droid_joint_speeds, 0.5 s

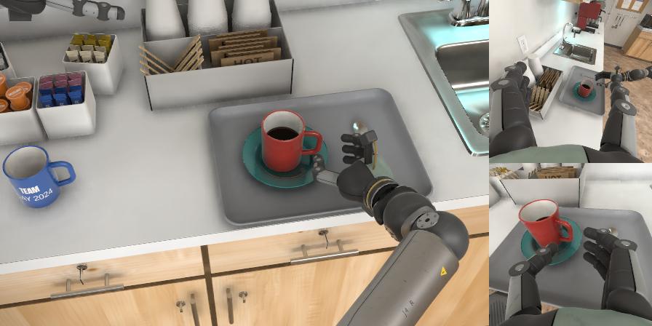R joints 45 33 -27 55 -62 12 113, 738 -202 88, 48 78 -40, 85 -52 0, 41, tips 0 -30 145, 23 29 147, 0 29 146, -23 29 147. L joints 43 48 -11 134 -69 -30 -163, 585 153 389, 82 -50 -29, -50 -86 6, 126, tips 0 76 145, 23 -74 147, 0 -74 147, -23 -74 147. Torso joints 805. Camera 117 -466 890, 50 38 -78, 59 -81 -1

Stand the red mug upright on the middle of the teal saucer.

[-0.07, 0.21, 0.19, 0.34, -0.17, -0.02, 0.22, 0.38, 0.000, -0.026, 0.000, 0.000, 0.026, 0.000, 0.000, 0.026, 0.000, 0.000, 0.027, 0.000, 0.00, 0.00, 0.00, -0.01, 0.00, 0.00, 0.00, 0.00, 0.000, 0.000, 0.000, 0.000, 0.000, 0.000, 0.000, 0.000, 0.000, 0.000, 0.000, 0.000, 0.000]
